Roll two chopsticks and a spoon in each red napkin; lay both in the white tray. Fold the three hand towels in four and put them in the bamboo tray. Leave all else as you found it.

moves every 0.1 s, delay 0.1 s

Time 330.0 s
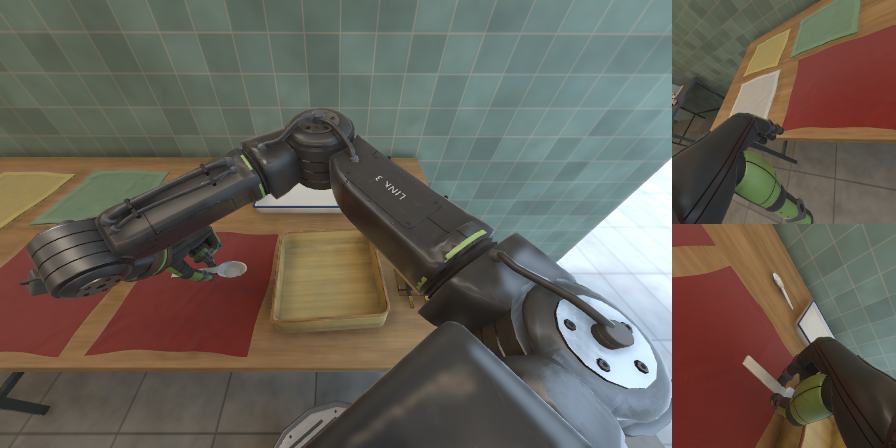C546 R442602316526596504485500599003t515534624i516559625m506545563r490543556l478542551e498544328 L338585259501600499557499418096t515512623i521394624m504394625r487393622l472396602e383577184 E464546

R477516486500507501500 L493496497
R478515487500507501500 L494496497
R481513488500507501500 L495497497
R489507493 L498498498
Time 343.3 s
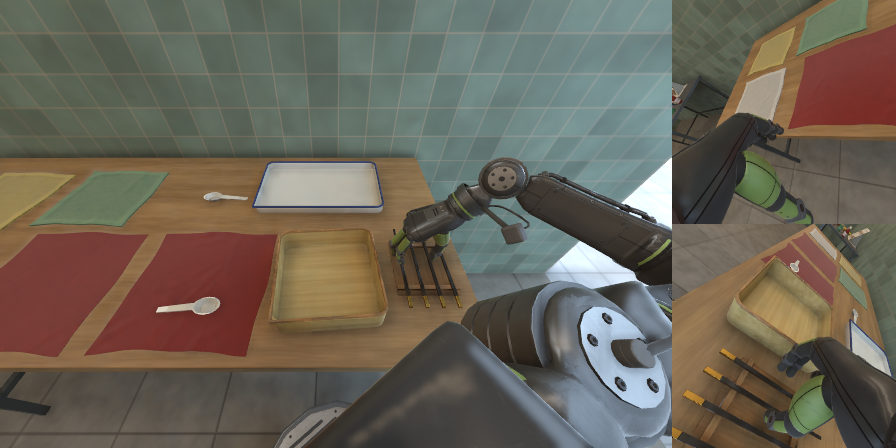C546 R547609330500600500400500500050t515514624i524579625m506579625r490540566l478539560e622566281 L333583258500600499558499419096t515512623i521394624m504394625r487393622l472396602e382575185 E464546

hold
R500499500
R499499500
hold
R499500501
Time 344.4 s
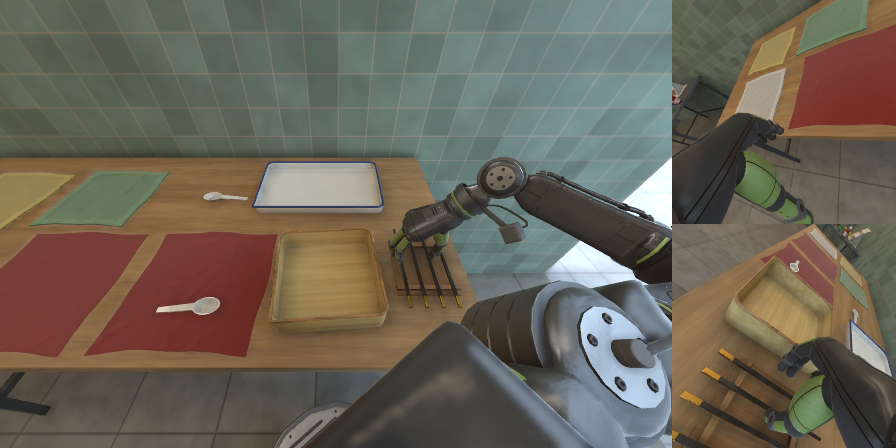C546 R547609331500600500400500500050t515514624i524579625m506579625r490540566l478539560e622566281 L333583258500600499558499419096t515512623i521394624m504394625r487393622l472396602e382575185 E464546

R500506499
R500505500
R501504500
R501505500
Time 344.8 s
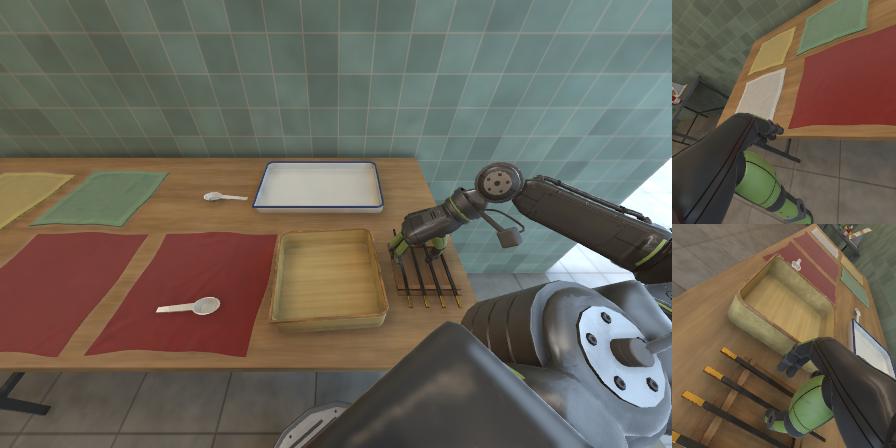C546 R547612330500600500400500500050t515514624i524579625m506579625r490540566l478539560e622566281 L333583258500600499558499419096t515512623i521394624m504394625r487393622l472396602e382575185 E464546

R500506500
R500505500500501500500
R500505500
R500505499
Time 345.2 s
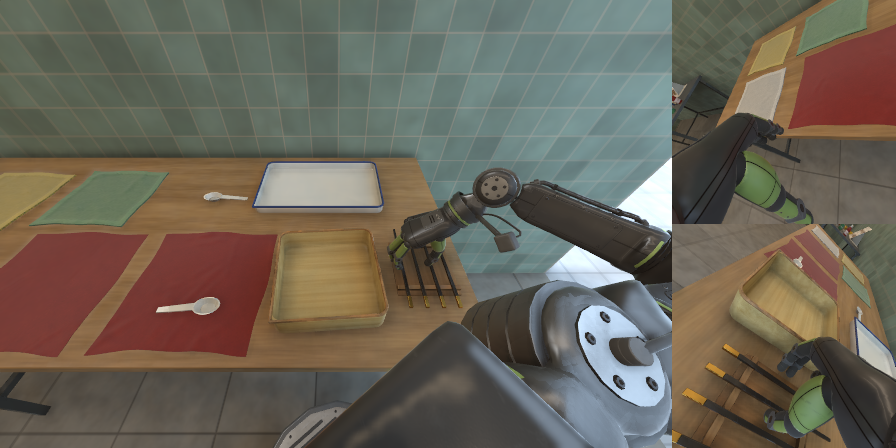C546 R547614330500600500400500501050t515514624i524579625m506579625r490540566l478539560e622566280 L333583258500600499558499419096t515512623i521394624m504394625r487393622l472396602e382575185 E464546

R500505500
R500505500
R500505500
R500505500e500504499
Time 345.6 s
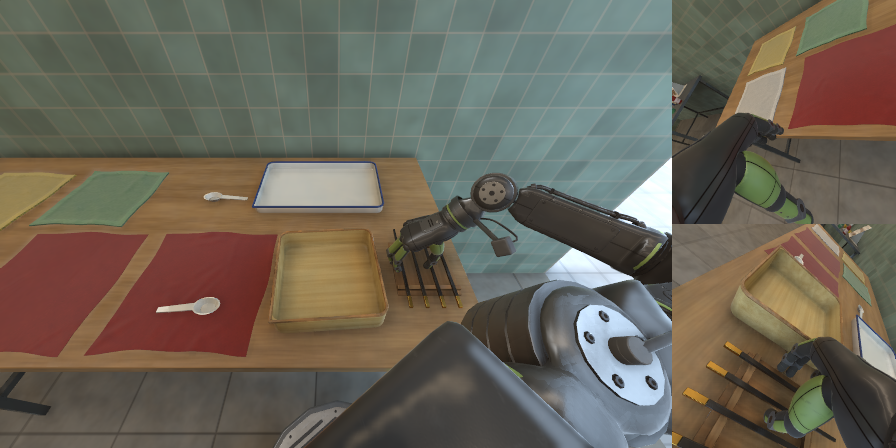C546 R547617330500600500400500501050t515514624i524579625m506579625r490540566l478539560e622566280 L333583258500600499558499419096t515512623i521394624m504394625r487393622l472396602e382575185 E464546

R500505500
hold
hold
R500500500
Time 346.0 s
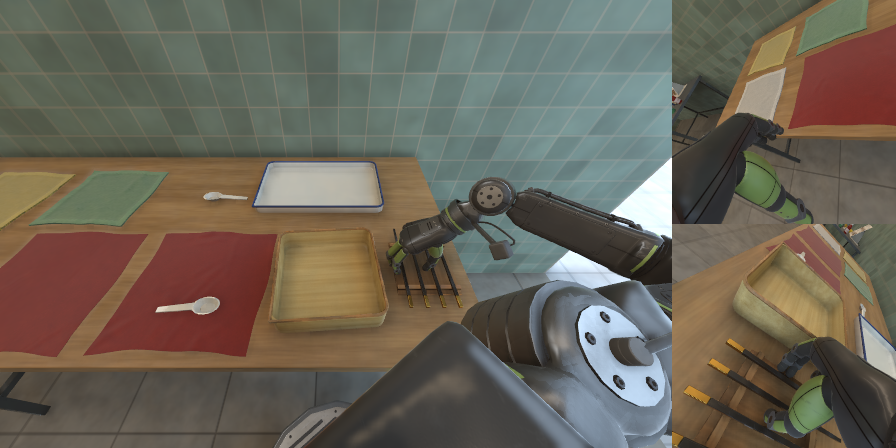C546 R547618330500600500400500501050t515514624i524579625m506579625r490540566l478539560e622566280 L333583258500600499558499419096t515512623i521394624m504394625r487393622l472396602e382575185 E464546

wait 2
R500500500
R499501500
R499502500
R499503500499499500500
hold
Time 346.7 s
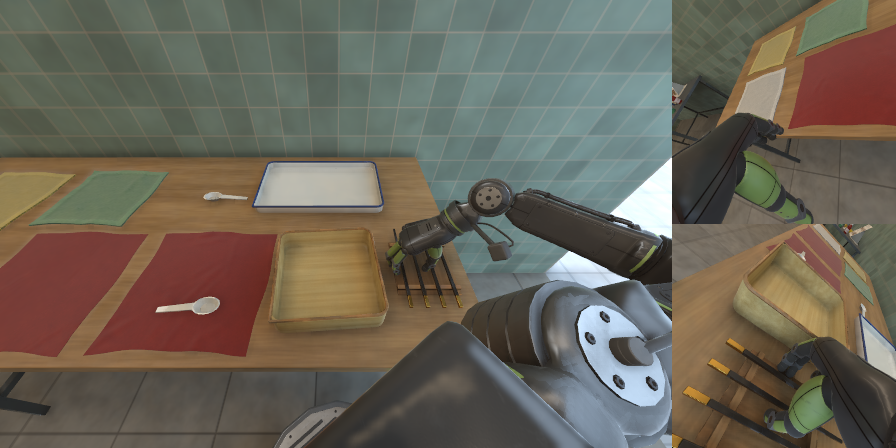C546 R547619330500600500400500501050t515514624i524579625m506579625r490540566l478539560e622566280 L333583258500600499558499419096t515512623i521394624m504394625r487393622l472396602e382575185 E464546

R500500500500500500500
hold
hold
Rt500505500i500495500m500495500
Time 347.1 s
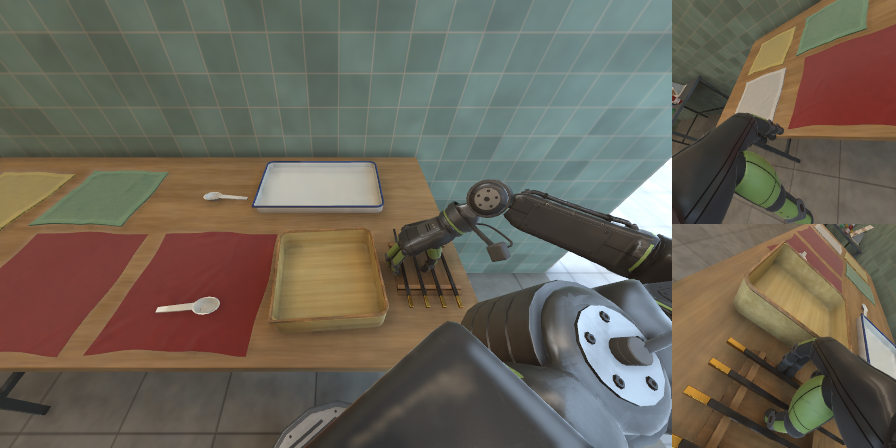C546 R547619330500600500400500501050t515514624i524579625m506579625r490540566l478539560e622566281 L333583258500600499558499419096t515512623i521394624m504394625r487393622l472396602e382575185 E464546

hold
Ri500495500m500495500
R500499500501500500500t500504500i500495500m500495500
Rt500504500i500495500m500495500
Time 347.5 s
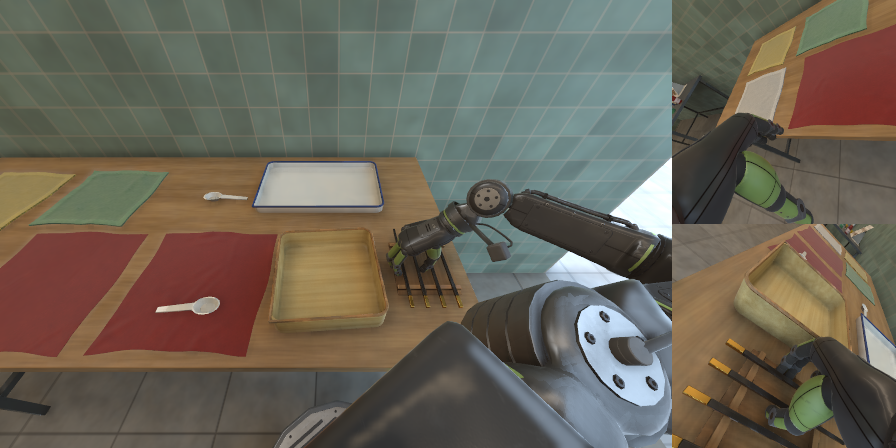C546 R547619330500600500400500501040t515519624i524574625m506574625r490540566l478539560e622566281 L333583258500600499558499419096t515512623i521394624m504394625r487393622l472396602e382575185 E464546

Rt500504500i500495500m500495500
Rt500504500i500495500m500495500
Rt500504500i500495500m500495500
R500499500t500504500i500495500m500495500
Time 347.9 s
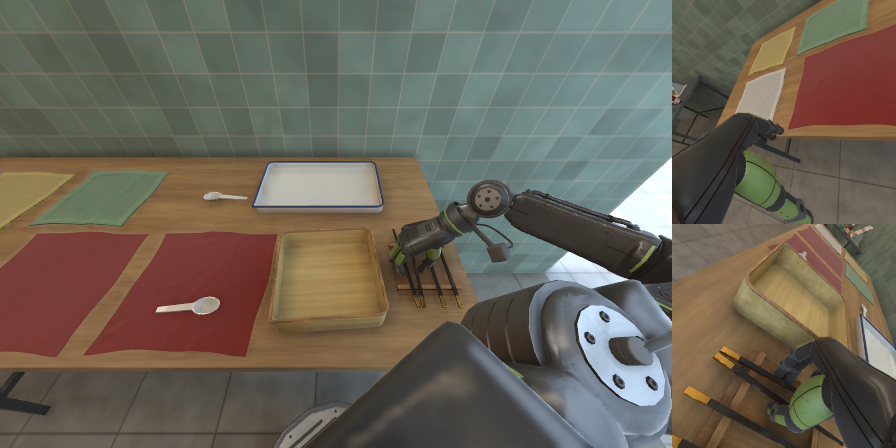C546 R547619330500600501400500501029t515524624i524567625m506567625r490540566l478539560e622566280 L333583258500600499558499419096t515512623i521394624m504394625r487393622l472396602e382575185 E464546

Rt500505500i500495500m500495500
Rt500505500i500495500m500495500
R500499500t499505500i500495500m500495500
Rt499505500i500495500m500495500
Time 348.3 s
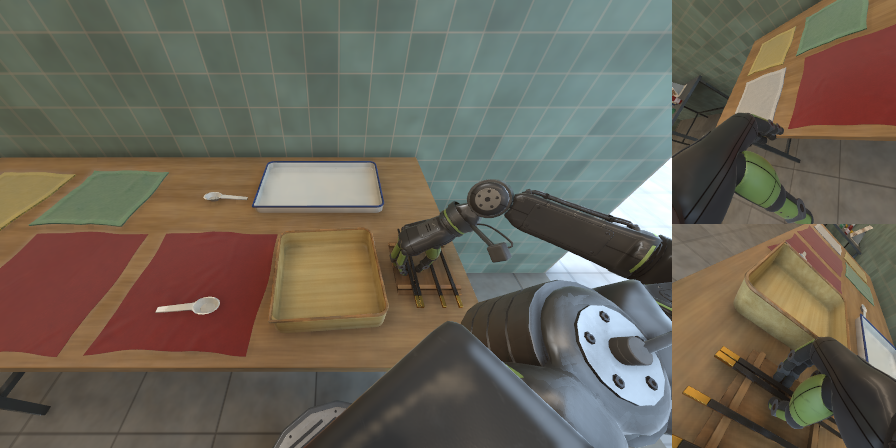C546 R547619330500600501400500501017t516529624i524561626m506561625r490540566l478539560e622566280 L333583258500600499558499419096t515512623i521394624m504394625r487393622l472396602e382575185 E464546

Rt500505500i500494500m500495500
R500499500t500502500i500499500m500499500
Rt501506498i499498498m500498498r500500499l500500499
Rt501512496i499496498m499496497r500500497l501501498
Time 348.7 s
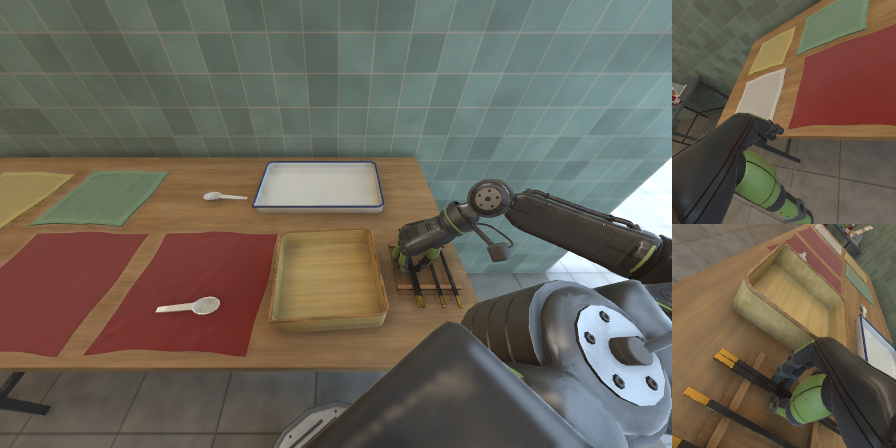C546 R547619330500600501400500501013t515530625i524558626m507558626r490540566l478539560e622566280 L333583258500600499558499419096t515512623i521394624m504394625r487393622l472396602e382575185 E464546

Rt502516495i499493498m499493497l501501497
Rt501514495i499492497r500500497
Rt501514496m500492497r500500497l500500498
Ri498492497r500500497l500500498
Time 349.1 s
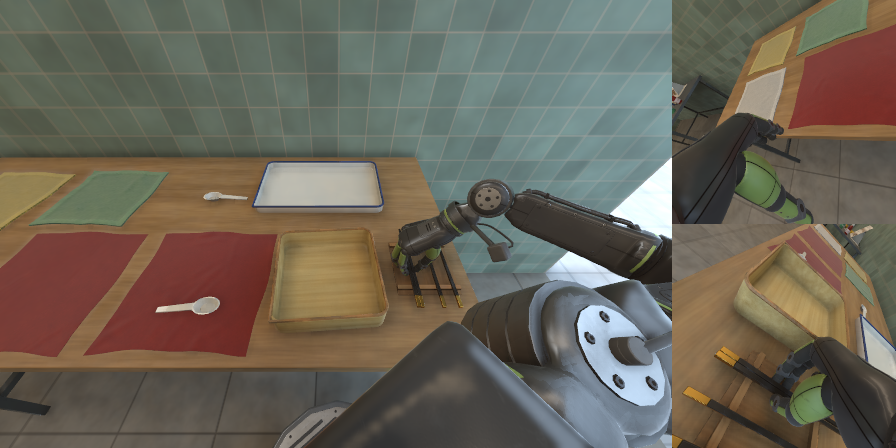C546 R547619330500600501400500501010t515532624i524558625m506558625r490540563l479540557e622566280 L333583258500600499558499419096t515512623i521394624m504394625r487393622l472396602e382575185 E464546

Rm500493497r500500497l500500498
Rr500500497l500501498
Rr500501497l500501498
Rl500501498
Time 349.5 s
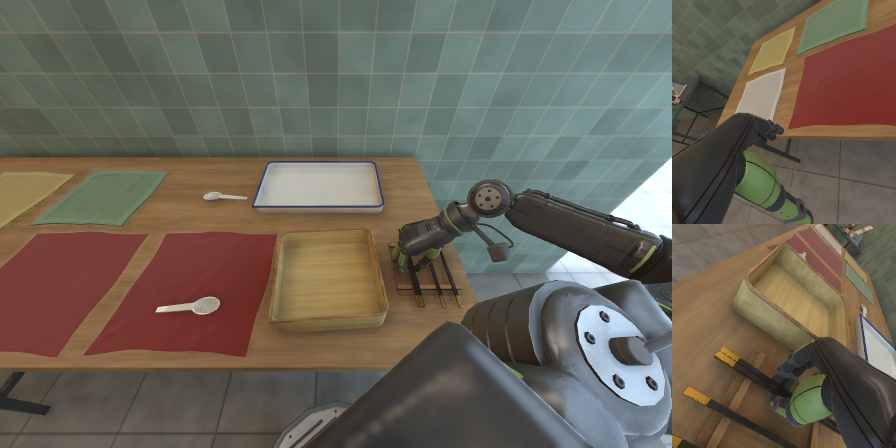C546 R547619330500600501400500501010t515532624i523557625m507558625r490540559l479540554e622566280 L333583258500600499558499419096t515512623i521394624m504394625r487393622l472396602e382575185 E464546

Rr500501498l500501498
Ri499493498r499501499
Rr499501499l500501499
Rr499501499
Rr500502499
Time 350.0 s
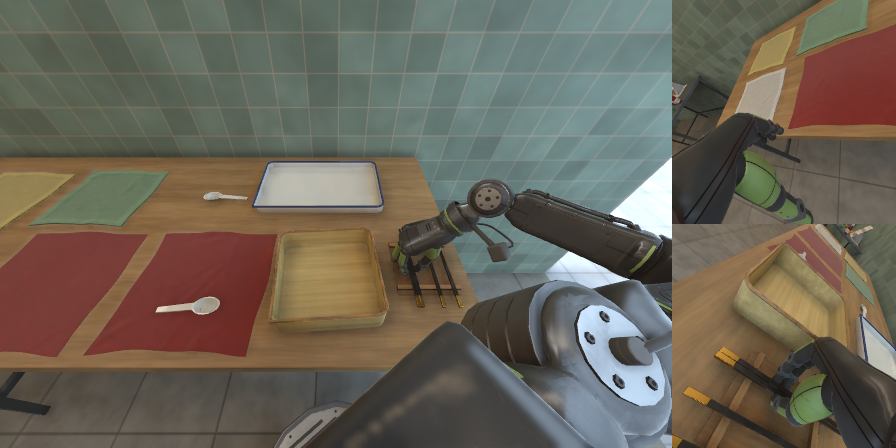C546 R547619330500600501400500501010t515532624i524558626m507558625r490542556l478542551e622566280 L333583258500600499558499419096t515512623i521394624m504394625r487393622l472396602e382575185 E464546

hold
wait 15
R500495500
R500490500
R500488500
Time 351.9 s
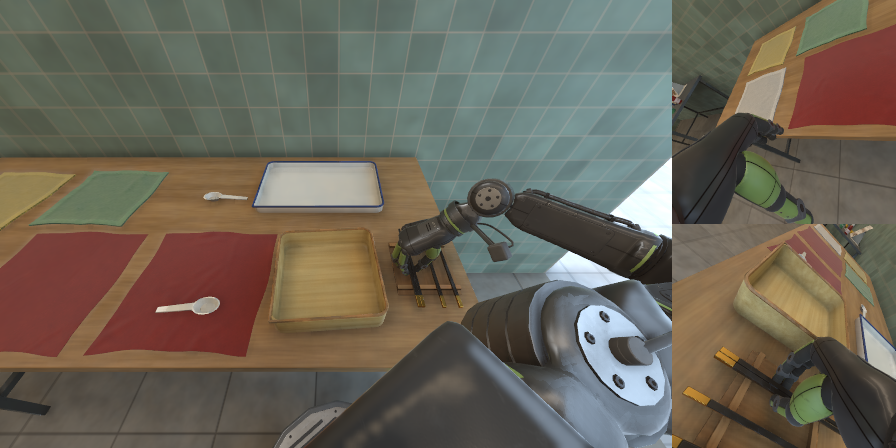C546 R547618330500600501400500501010t515532624i524558626m507558625r490543556l478542551e622566280 L333583258500600499558499419096t515512623i521394624m504394625r487393622l472396602e382575185 E464546

R500487500
R500488500
R500489500
R500493500
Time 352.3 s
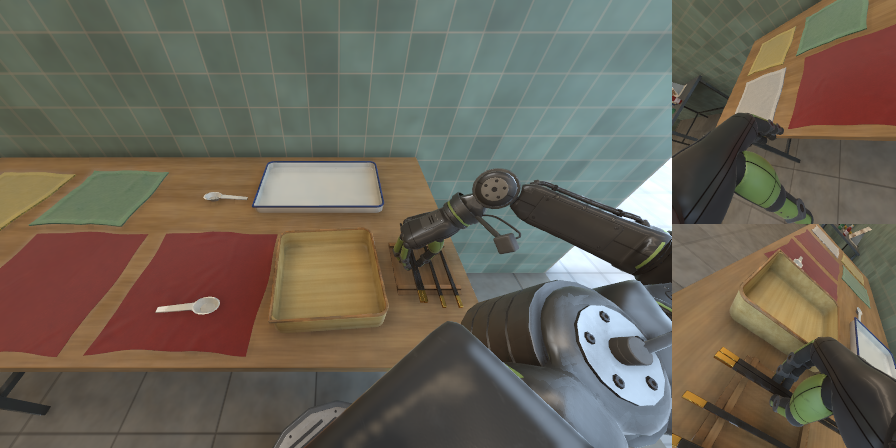C546 R547613330500600501400500501010t515532624i524558626m507558625r490543556l478542551e622566280 L333583258500600499558499419096t515512623i521394624m504394625r487393622l472396602e382575185 E464546

hold
hold
hold
R498487507
R496474514499501500500e496499518
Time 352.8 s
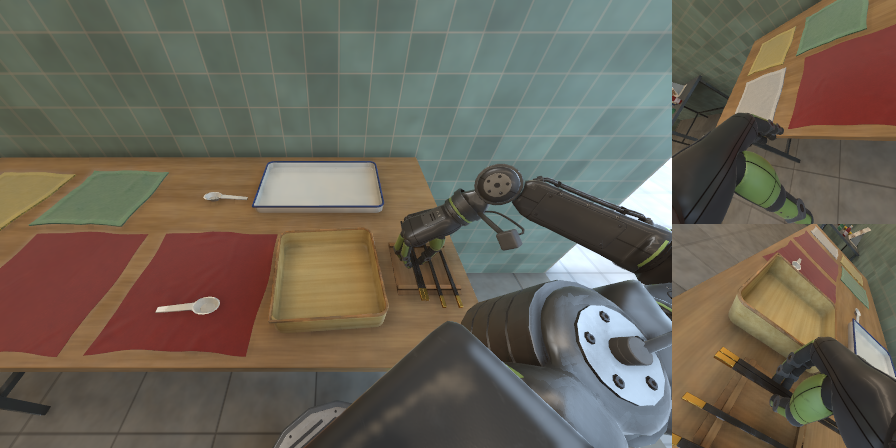C546 R547611330500600500400500501010t515532624i524558626m507558625r490543556l478542551e622566280 L333583258500600499558499419096t515512623i521394624m504394625r487393622l472396602e382575185 E464546

R493470516
R490472516500502500500
R487478514500503500500
R485484513500503500500
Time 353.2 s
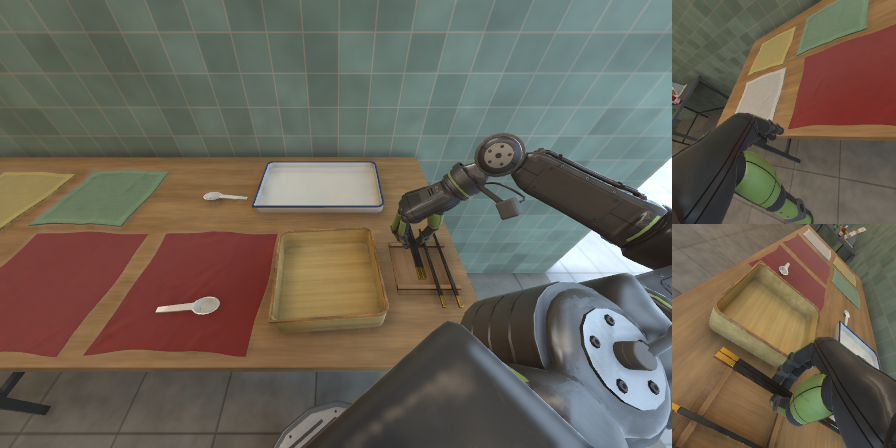C546 R544600336500600500400500502010t515532624i524558626m507558625r490543556l478542551e620564289 L333583258500600499558499419096t515512623i521394624m504394625r487393622l472396602e382575185 E464546

R480488512500505500500
R473491512500507500500
R466493512501510500500
R461494511501513501500
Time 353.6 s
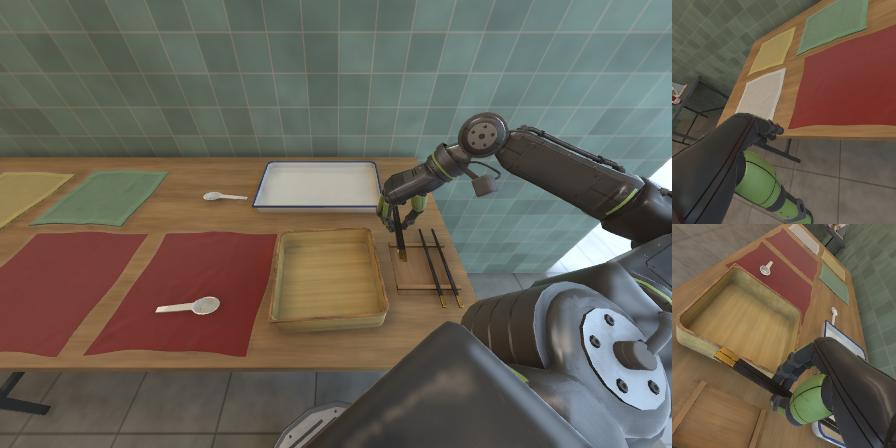C546 R535594342500600499400500510010t515532624i524558626m507558625r490543556l478542551e617559299 L333583258500600499558499419096t515512623i521394624m504394625r487393622l472396602e382575185 E464546

R459495509501515501500
R458496507501516500500
R460497504501515501500
R463498502501515501500
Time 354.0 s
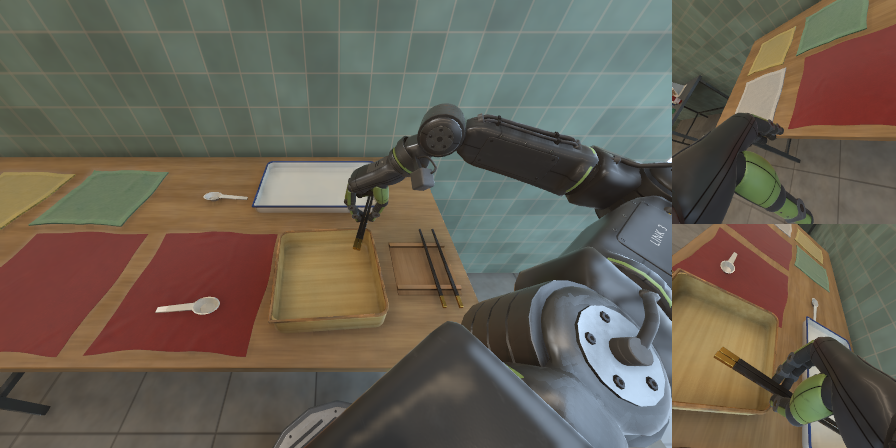C546 R517593346500600500405501531010t515532624i524558626m507558625r490543556l478542551e609553313 L333583258500600499558499419096t515512623i521394624m504394625r487393622l472396602e382575185 E464546

R466499500501515501500
R467499497501515501500e472486525
R469499496500515501500e469485524
R469498495500515501500e468485523
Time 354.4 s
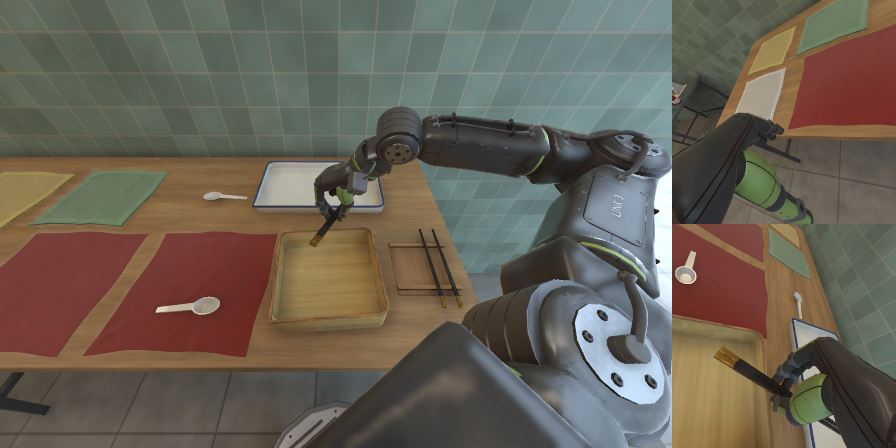C546 R501593346500600500414500550010t515532624i524558626m507558625r490543556l478542551e598548325 L333583258500600499558499419096t515512623i521394624m504394625r487393622l472396602e382575185 E464546

R470500493501515501500
R471500493501516501500
R471500492500516501500
R471500491500515501500
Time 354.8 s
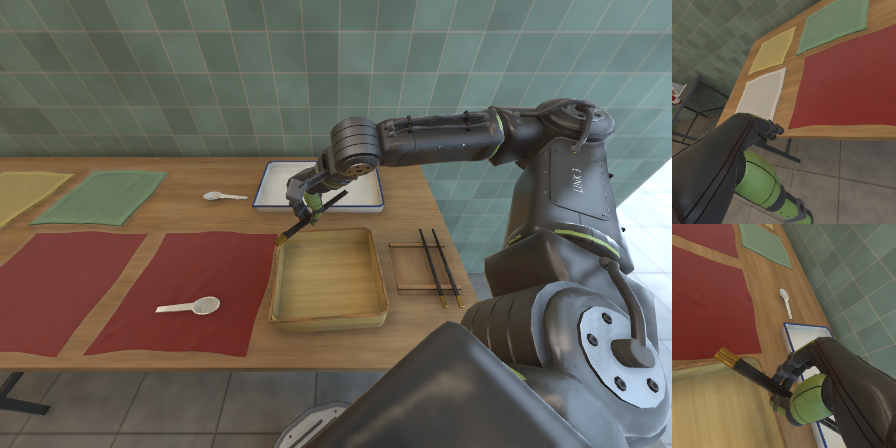C546 R488593344500600500427500569010t515532624i524558626m507558625r490543556l478542551e582542335 L333583257500600499558499419096t515512623i521394624m504394625r487393622l472396602e382575185 E464546

R472500490500515501500
R472500490500515501500
R472500489501514500500
R472501489501513500500e452490505
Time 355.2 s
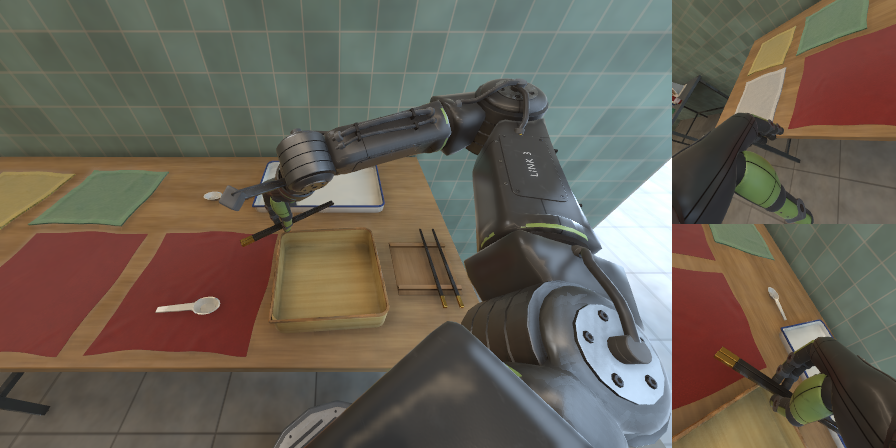C546 R475593340500600500445500583010t515532624i524558626m507558625r490543556l478542551e562538342 L333583257501600499558499419096t515512623i521394624m504394625r487393622l472396602e382575185 E464546

R472501489500513501500
R471501489500512501500
R471503489500511501500
R471504489500511501500
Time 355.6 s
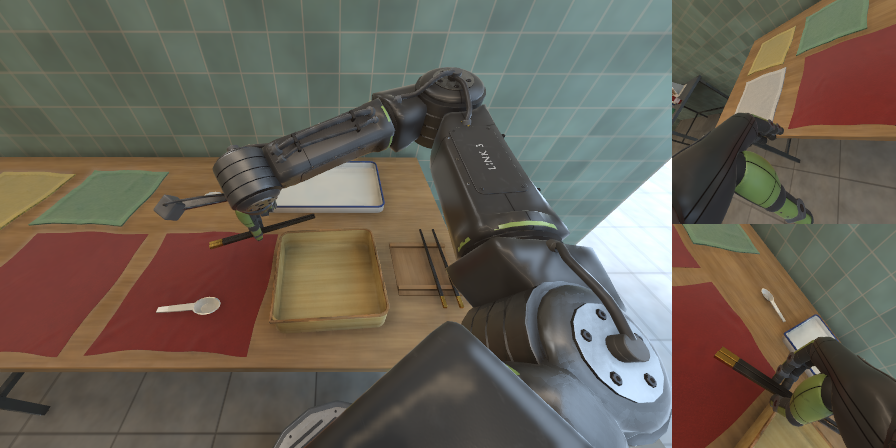C546 R462595335500600500462500593010t515532624i524558626m507558625r490543556l478542551e541535343 L333583257501600499558499419096t515512623i521394624m504394625r487393622l472396602e382575185 E464546

R472506488500511500500e456500491
R472509487500510500500t502514496
R472511486500509501500
R472513486500508501500
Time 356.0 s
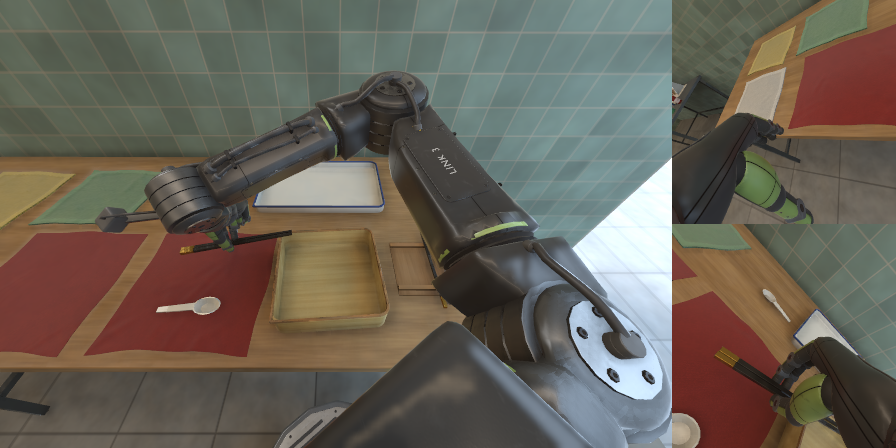C546 R449598331500600500478500598010t515532624i524558626m507558625r490543556l478542551e522536339 L333583257501600499558499419096t515512623i521394624m504394625r487393622l472396602e382575185 E464546

R473515486500508500500
R474515485501507500500
R475515485501507501500e465510480
R476516485500507501500
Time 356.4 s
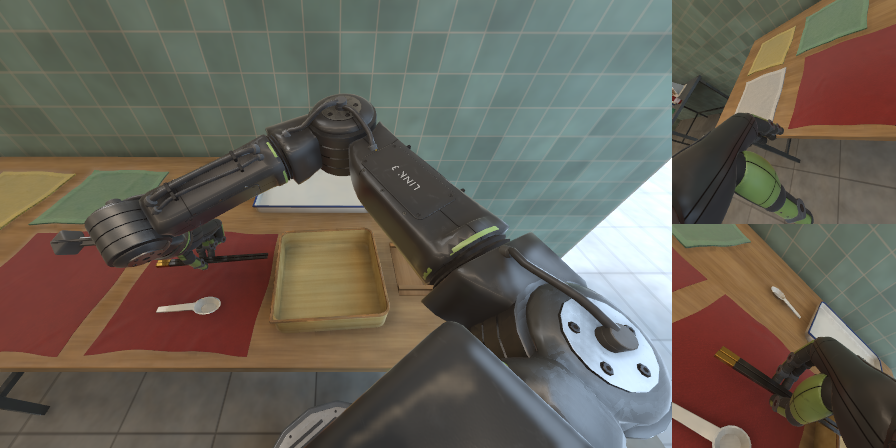C546 R436605324500600500490500600010t515532624i524558626m507558625r490543556l478542551e505541333 L333583257501600499558499419096t515512623i521394624m504394625r487393622l472396602e383575185 E464546

R477515486500506501500
R479513487500505501500e477524483
R488507492
R498502498500501500500
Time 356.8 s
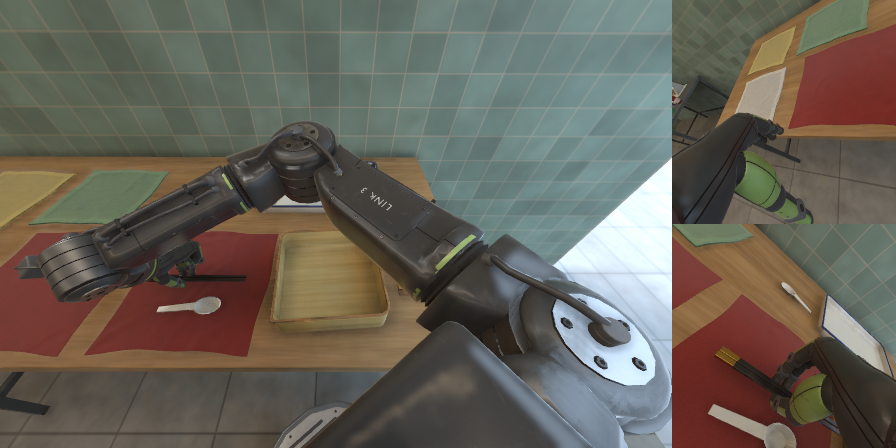C546 R425612319500600500500500600010t515532624i524558626m507558625r490543556l478542551e493548325 L334583258501600499558499419096t515512623i521394624m504394625r487393622l472396602e383575185 E464546

hold
hold
hold
Rt501514496
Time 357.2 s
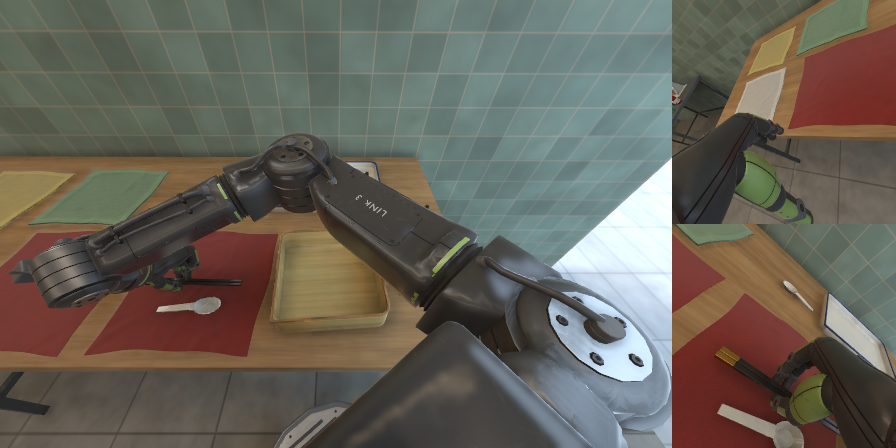C546 R424612318500600500501500600010t515532624i524558626m507558625r490543556l478542551e492550324 L334583258501600499558499419096t515512623i521394624m504394625r487393622l472396602e383575185 E464546

hold
hold
R502498499
hold
hold
hold
hold
hold
R501499500
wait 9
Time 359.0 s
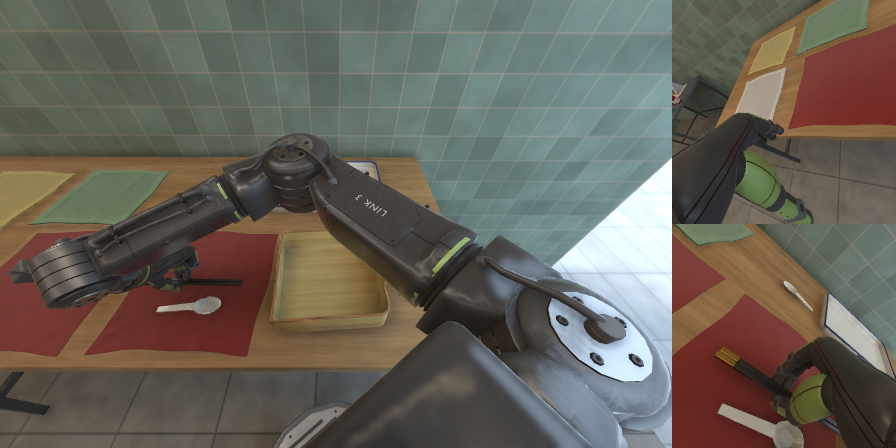C546 R424612318500600500501500600010t515532624i524558626m507558625r490543556l478542551e492550324 L334583258501600499558499419096t515512623i521394624m504394625r487393622l472396602e383575185 E464546

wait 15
R502501500
R501504499e500509500
R501505499t500514496e499512500
R501505499e499511499
R501505499e498511498
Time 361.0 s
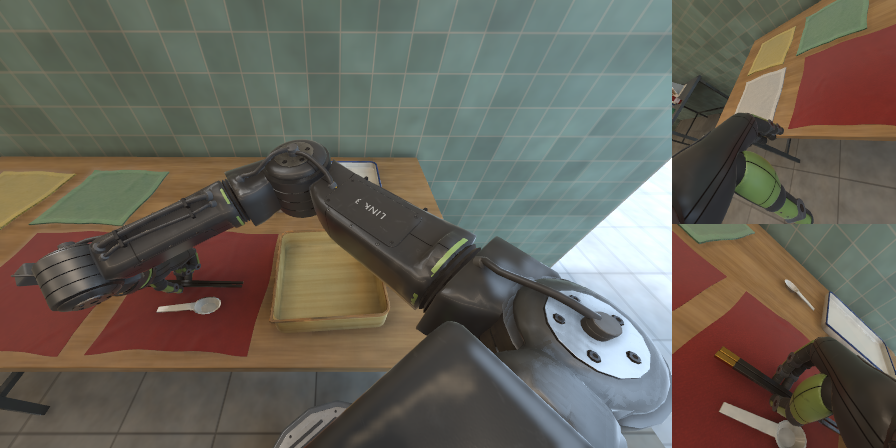C546 R424614318500600500501500600010t515532624i524558626m507558625r490543556l478542551e492553324 L334583258501600499558499419096t515512623i521394624m504394625r487393622l472396602e383575185 E464546

R501504499t501514496e498510498
R501504499e500509499
R502505499e500511499
R502504499e500509499
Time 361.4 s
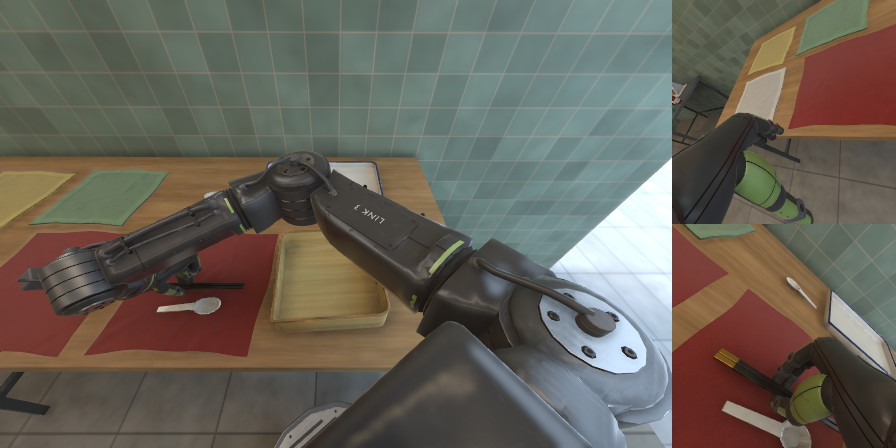C546 R424617318500600500501500600010t514532624i524557626m507558625r490543556l478542551e493558324 L334584258501600499558499419096t515512623i521394624m504394625r487393622l472396602e383575185 E464546

R501504499t502514496
R501504499
R501505499
R501505499499500501500
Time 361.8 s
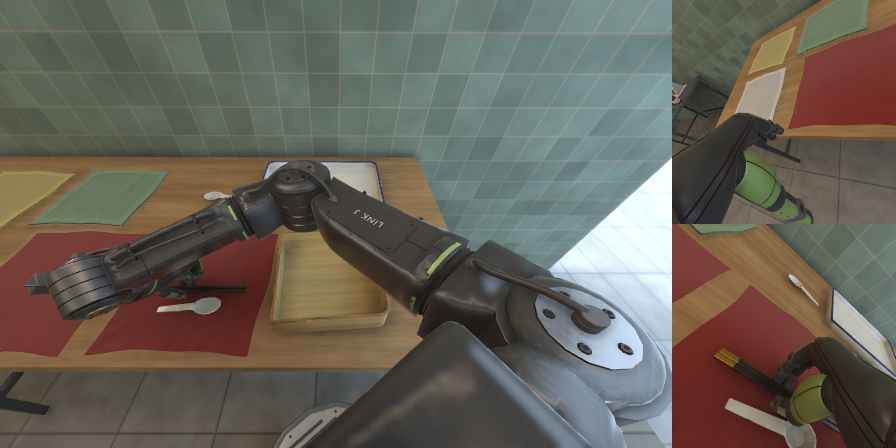C546 R424619317500600501501499600010t515532624i524557626m507558625r490543556l478542551e492560323 L334583258501600499558499419096t515512623i521394624m504394625r487393622l472396602e383575185 E464546

R501504499
R501502499500500500500
hold
hold
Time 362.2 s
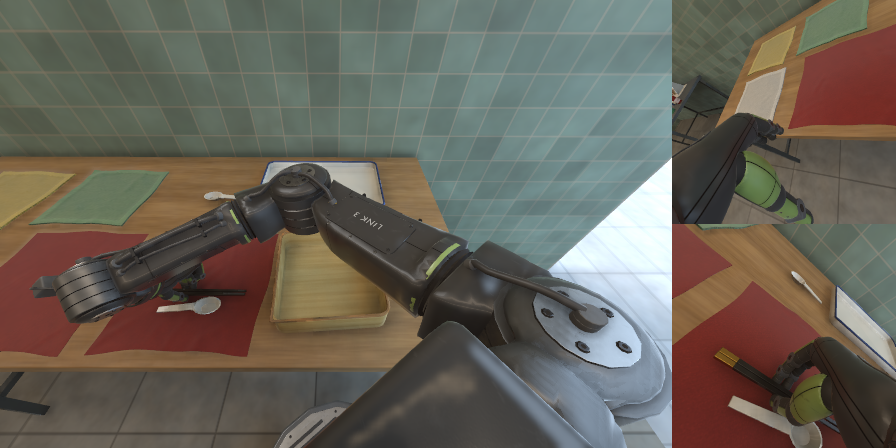C546 R424621317500600500501500600010t515532624i524557626m507558625r490543556l478542551e492561323 L334583258501600499558499419096t515512623i521394624m504394625r487393622l472396602e383575185 E464546

hold
R502498501t501510497i499495498m499495498
R502498502t500503499i500499499m500499499
R501498502t500499500i500501500m500501500
R501498501t500497500i500503500m500503500
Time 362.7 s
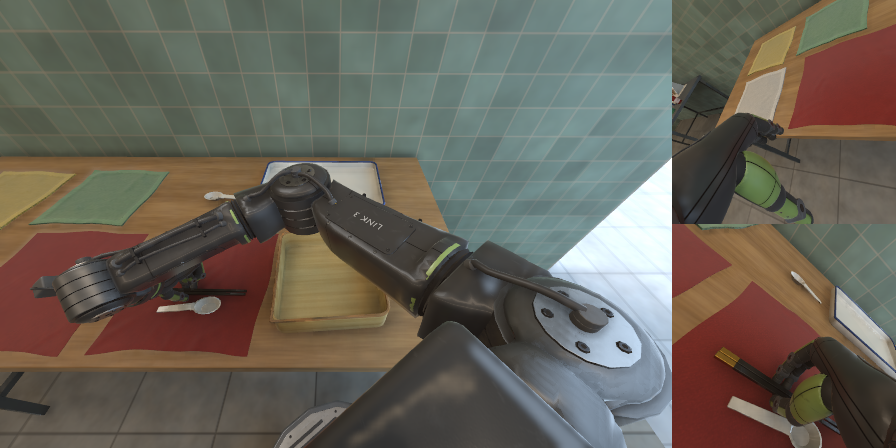C546 R424621317500600500501500600011t515531624i524558625m506558625r490543556l478542551e493561323 L334583258501600499558499419096t515512623i521394624m504394625r487393622l472396602e383575185 E464546

Rt500496500i500504500m500504500
hold
Rt500501500i500504500m500503500r500498503l501498502
Ri500502500r500497504l500499503
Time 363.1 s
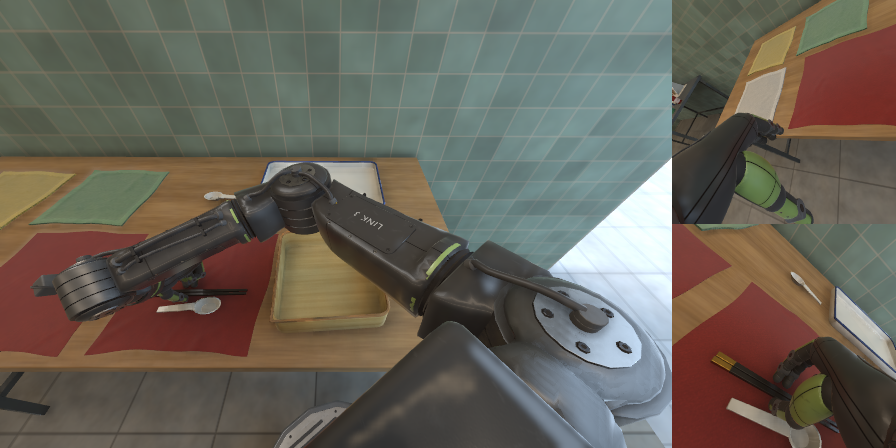C546 R424621318500600500501500600019t515527625i524562625m507562625r490543556l478542551e493561324 L334583258501600499558499419096t515512623i521394624m504394625r487393622l472396602e383575185 E464546

Rr500498507l501498505
Rl500499504
R501498500r500499503
R501494500500501500500r500500502l500500502
